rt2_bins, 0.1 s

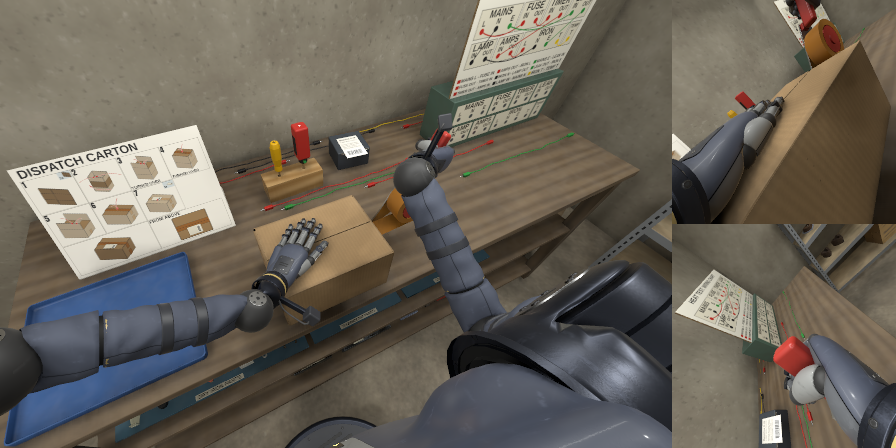R 533 -532 291, 92 -35 -17, -39 -85 -34, 0, tips 12 56 103, 20 35 74, 5 35 73, -9 29 72, -15 23 79. L 484 -173 86, 30 -37 -88, -57 66 -48, 28, tips 55 -104 74, 26 -143 97, 4 -153 102, -18 -145 97, -40 -123 85. Base. Head -31 50. Camera 114 -40 709, 55 -32 -77, -51 -86 0

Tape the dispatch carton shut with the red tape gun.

0 128 128 128 128 127 129 255 128 128 127 128 128 128 128 128 128 128 128 128 128 128 128 128 128 128 128 128 128 182 128 128 128 128 128 128 128 127 128 128 128 128 128 128 129 128 128 128 128 128
